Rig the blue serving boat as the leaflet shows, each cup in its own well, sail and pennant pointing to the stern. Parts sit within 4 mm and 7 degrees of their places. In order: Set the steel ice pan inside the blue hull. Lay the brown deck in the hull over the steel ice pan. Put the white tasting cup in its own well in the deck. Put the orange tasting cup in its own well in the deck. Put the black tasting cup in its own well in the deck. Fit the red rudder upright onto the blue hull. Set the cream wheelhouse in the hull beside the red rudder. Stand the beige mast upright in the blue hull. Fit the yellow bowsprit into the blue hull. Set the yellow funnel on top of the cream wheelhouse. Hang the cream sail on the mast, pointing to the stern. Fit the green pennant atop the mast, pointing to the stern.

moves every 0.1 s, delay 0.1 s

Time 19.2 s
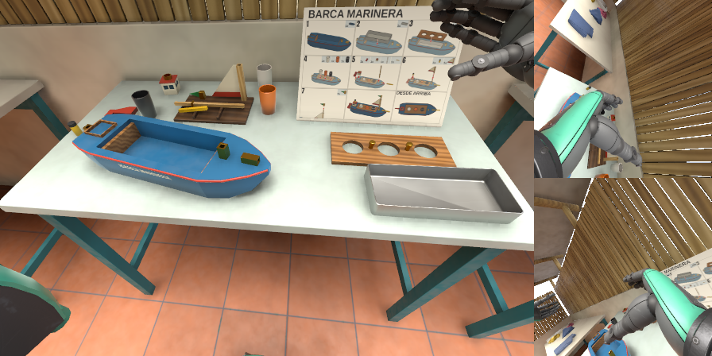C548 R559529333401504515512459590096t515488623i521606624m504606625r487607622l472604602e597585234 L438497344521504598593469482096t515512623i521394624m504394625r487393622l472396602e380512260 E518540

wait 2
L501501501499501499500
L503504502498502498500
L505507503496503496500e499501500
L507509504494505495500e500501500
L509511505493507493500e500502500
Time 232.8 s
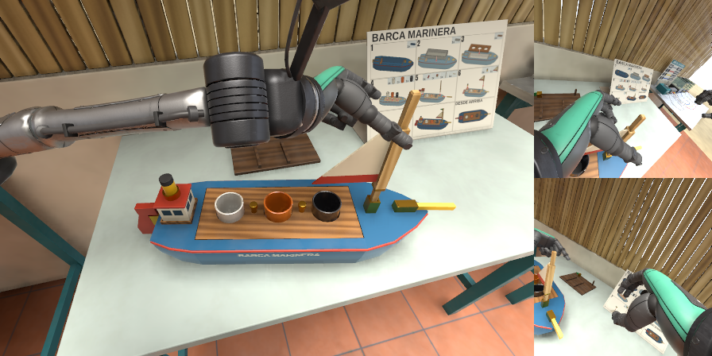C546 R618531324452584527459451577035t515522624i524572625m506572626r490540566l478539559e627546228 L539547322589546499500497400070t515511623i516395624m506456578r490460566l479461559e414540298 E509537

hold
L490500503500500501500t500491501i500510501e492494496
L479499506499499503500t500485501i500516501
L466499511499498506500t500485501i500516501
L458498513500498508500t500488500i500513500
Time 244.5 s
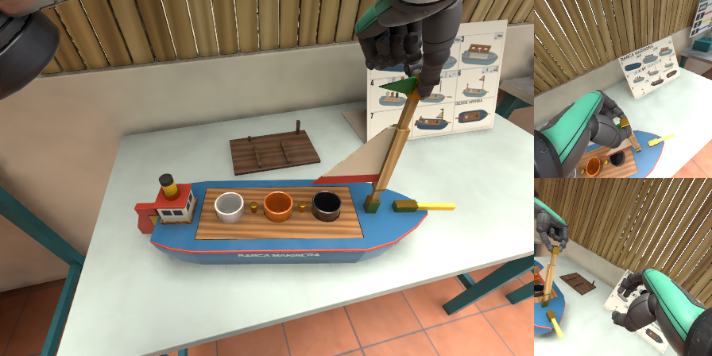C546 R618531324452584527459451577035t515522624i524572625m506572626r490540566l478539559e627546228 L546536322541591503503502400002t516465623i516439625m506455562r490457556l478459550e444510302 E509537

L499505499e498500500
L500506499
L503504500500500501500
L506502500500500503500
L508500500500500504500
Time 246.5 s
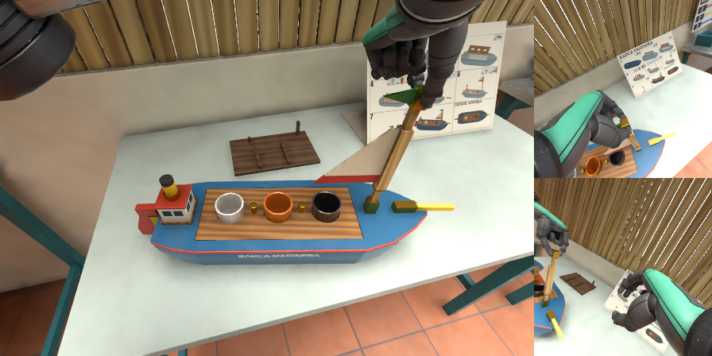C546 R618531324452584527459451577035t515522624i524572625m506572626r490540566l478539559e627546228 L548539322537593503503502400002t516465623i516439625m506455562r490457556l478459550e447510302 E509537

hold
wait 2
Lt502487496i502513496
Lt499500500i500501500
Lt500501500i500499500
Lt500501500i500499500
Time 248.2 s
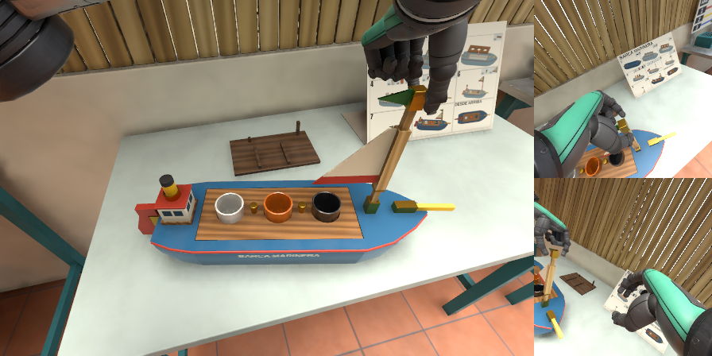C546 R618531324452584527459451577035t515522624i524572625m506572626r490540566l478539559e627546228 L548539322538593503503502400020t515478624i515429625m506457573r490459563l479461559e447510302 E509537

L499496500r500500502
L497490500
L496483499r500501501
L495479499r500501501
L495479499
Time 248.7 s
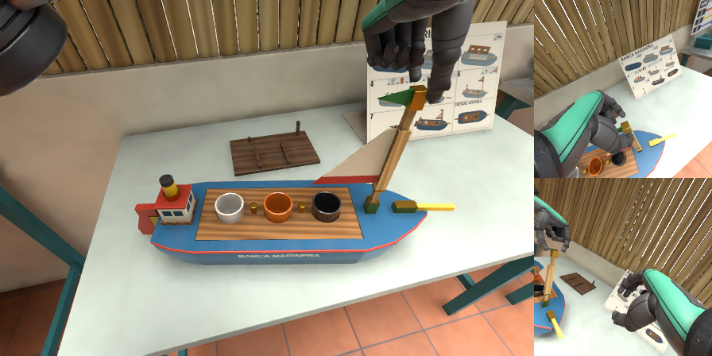C546 R618531324452584527459451577035t515522624i524572625m506572626r490540566l478539559e627546228 L546533322538593503503502400020t515478624i515429625m506456574r490460566l479461559e446508302 E509537

L496483500e498490496
L498489500
L499495500
hold
hold
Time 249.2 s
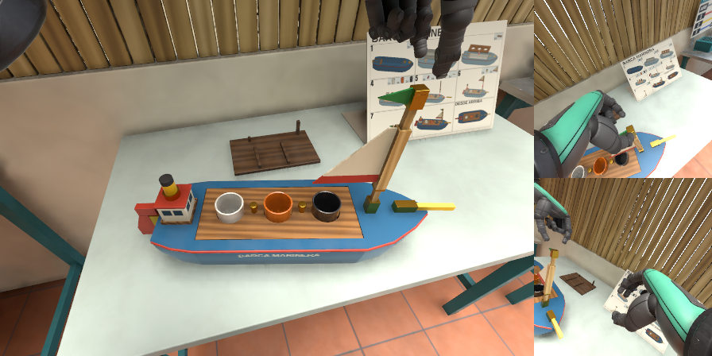C546 R618531324452584527459451577035t515522624i524572625m506572626r490540566l478539559e627546228 L545528322538593503503502400020t515478624i515429625m506456574r490460566l479461559e445505301 E509537

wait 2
L501507499500500498500
L501515499499500495500
L501519500499500495500
L501518501499500497500
L501516500
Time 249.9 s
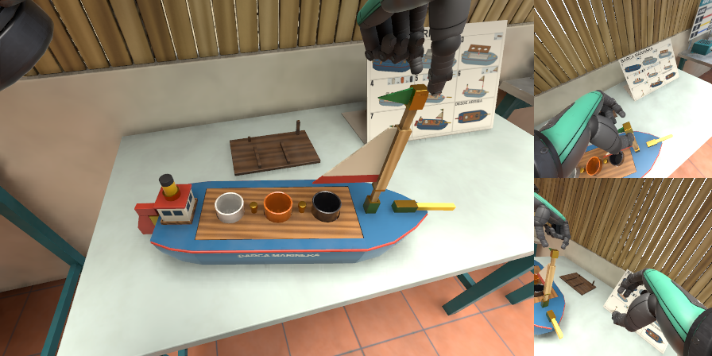C546 R618531324452584527459451577035t515522624i524572625m506572626r490540566l478539559e627546228 L546533321543590502503501400020t515478624i515429625m506456574r490460566l479461559e443509302 E509537

L502514499500500499500
L501508499
L500503500
hold
hold
Lt500496500i500504500
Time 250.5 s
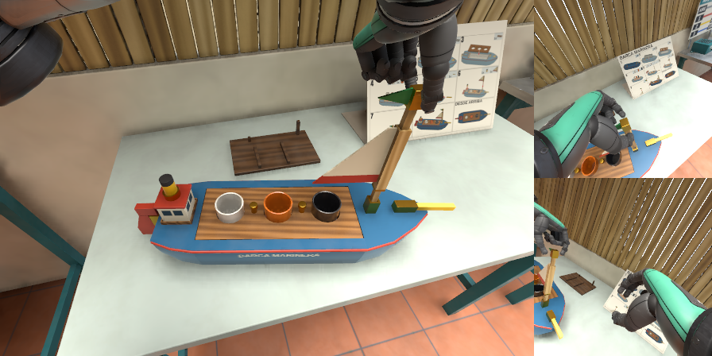C546 R618531324452584527459451577035t515522624i524572625m506572626r490540566l478539559e627546228 L546538321544590502503501400020t515478624i515429625m506456574r490460566l479461559e443512303 E509537

hold
Li500504500
Lt500497500i500504500
Lt500497500i500504500
Li500504500
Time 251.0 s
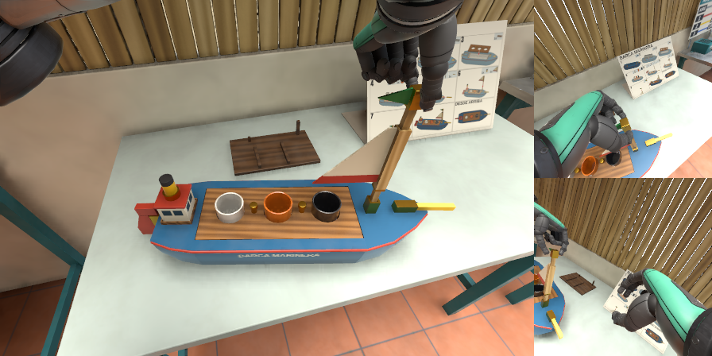C546 R618531324452584527459451577035t515522624i524572625m506572626r490540566l478539559e627546228 L546538321544590502503501400012t515473624i516434625m506456574r490460566l479461559e443512303 E509537

Lt500497500i500505500
Lt500497500i500505500
Lt500497500i500505500
Lt500497500i501505500
Li501505499
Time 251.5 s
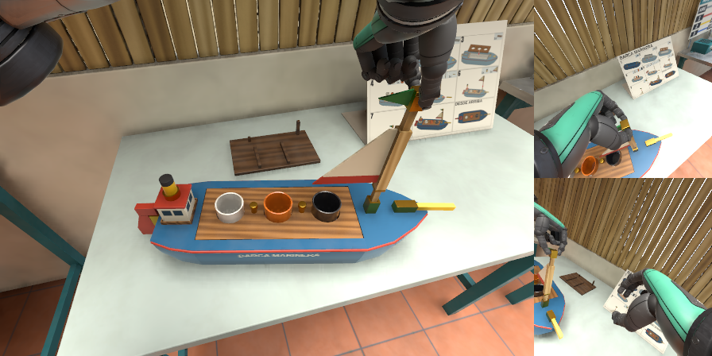C546 R618531324452584527459451577035t515522624i524572625m506572626r490540566l478539559e627546228 L546538321544590502503501400007t515470624i516440626m506456574r490460566l479461559e443512303 E509537

Lt501486496i502514495m500500498r500499498l500500498
Lt502476491i504523489m500500497r500500497
Lt503472489i505525488m500500497l500500497
Lt503472489i505526488m500500497r500500497
Lm500500497r500500497l501499498
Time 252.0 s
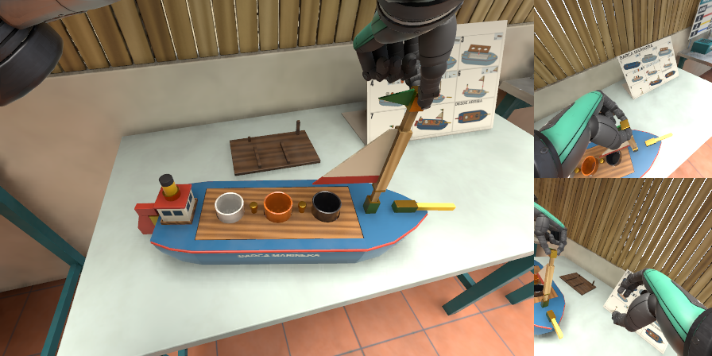C546 R618531324452584527459451577035t515522624i524572625m506572626r490540566l478539559e627546228 L546538321544590502503501400004t515468624i516443625m507456571r490460563l479460557e443512303 E509537

Lm500500497r500500497l501499498
Lm500500497r500500497l501499498
hold
Lm500500497r500499497l500500498
hold
L501499500500500501500m500500497l500500498
L504499500500499503500
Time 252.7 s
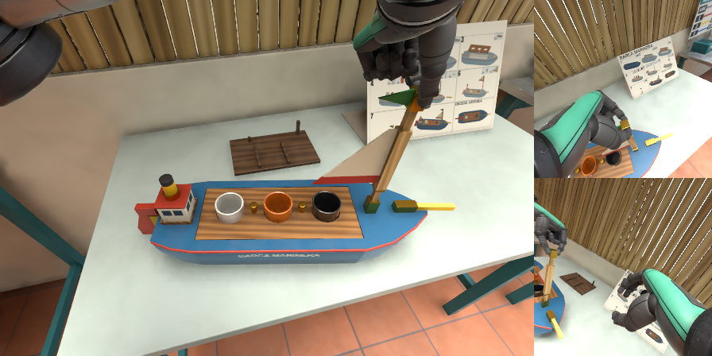C546 R618531324452584527459451577035t515522624i524572625m506572626r490540566l478539559e627546228 L546538321544590502503501400004t515468624i516442625m507456566r491459558l479459553e443512303 E509537

L506499500499499504500m500499498r499499499
L507499501499499504500l500499499
L507499501500498504500
L506499501500498505500t504473489r500499499
L505499500
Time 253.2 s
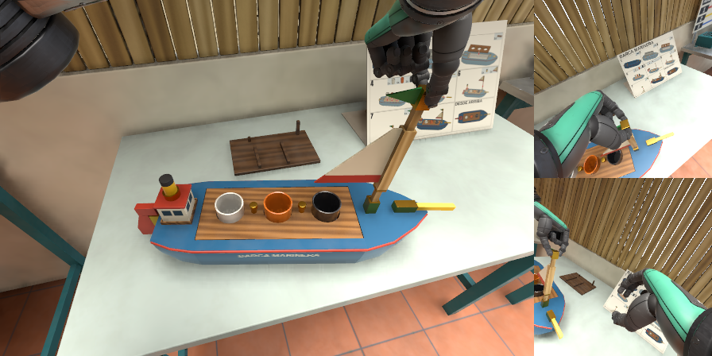C546 R618531324452584527459451577035t515522624i524572625m506572626r490540566l478539559e627546228 L549538322538593502505500400004t515468624i516442625m507455563r490458557l478459551e448510302 E509537

hold
hold
L500500500500500500500
L500500500
L498500500500500499500
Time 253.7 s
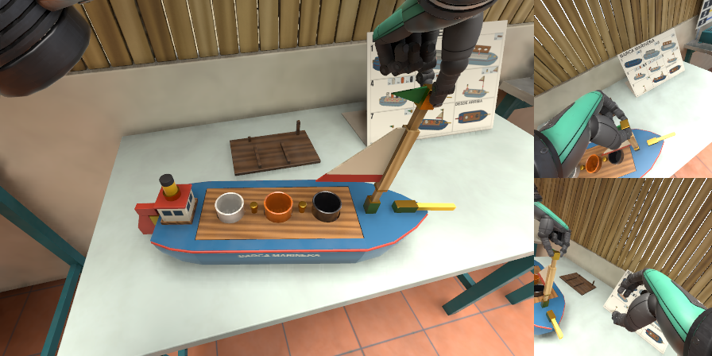C546 R618531324452584527459451577035t515522624i524572625m506572626r490540566l478539559e627546228 L550538322535594502506500400004t515468624i516442625m507455563r490458556l478458551e451509302 E509537

L496500500500500498500
L495500500500500498500
L495500499500500498500
L495499500500500498500
L496499500500500498500
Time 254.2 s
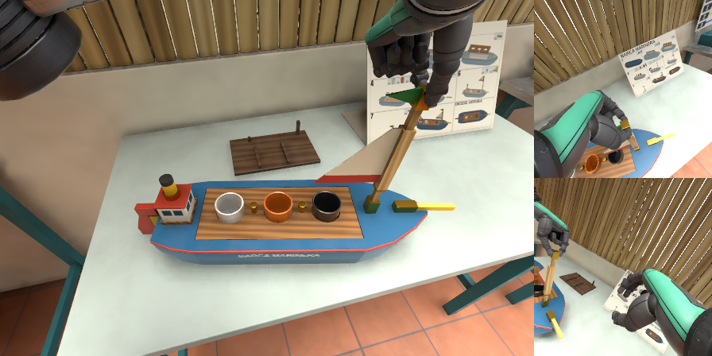C546 R618531324452584527459451577035t515522624i524572625m506572626r490540566l478539559e627546228 L548538322538593502506500400004t515468624i516442625m507455563r490458556l478458551e449510302 E509537

hold
hold
hold
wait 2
Lt502486496i502514495
Lt501500500i500501500
